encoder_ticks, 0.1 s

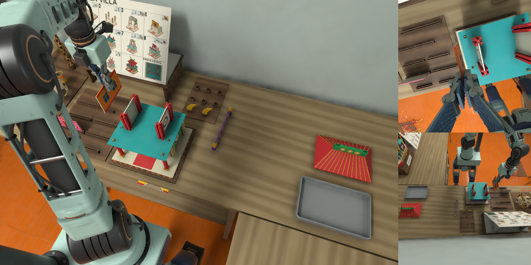R joints -35 18 -6 97 2 64 29, 444 238 1103, 1 0 -100, 0 -100 0, 2. Torso joints 396. Base. Camera -15 -245 1745, 50 19 -85, 31 -95 -3
1650,2256,1978,3155,2069,2778,2373,2,396,0,0,2048

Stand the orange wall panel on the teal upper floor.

1700,2250,2006,3146,2060,2797,2148,0,396,0,0,2048
